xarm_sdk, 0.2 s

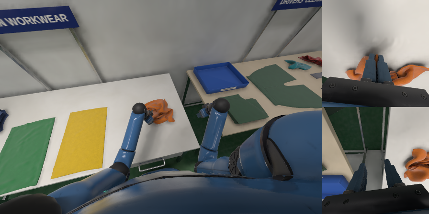R 430 -368 971, 36 -2 -93, -16 98 -8, 41. L 492 -21 888, 13 -22 -97, 86 52 0, 8. Base. Head -12 55. Camera 101 -15 1622, 56 -12 -82, -21 -98 0
right.set_servo_cartesian([429.7, -367.8, 971.3, -175.0, 20.4, -169.2])
right.set_gripper_position(374)
left.set_servo_cartesian([492.4, -20.8, 887.9, -179.9, 14.5, 121.1])
left.set_gripper_position(71)
base.move(0.0, 0.0, 0.0)
head.move(-12.1, 55.0)

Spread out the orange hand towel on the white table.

right.set_servo_cartesian([429.8, -367.9, 971.2, -175.0, 20.4, -169.2])
left.set_servo_cartesian([469.2, 8.3, 889.7, -180.2, 12.7, 123.5])
left.set_gripper_position(73)
base.move(0.0, 0.1, 0.0)
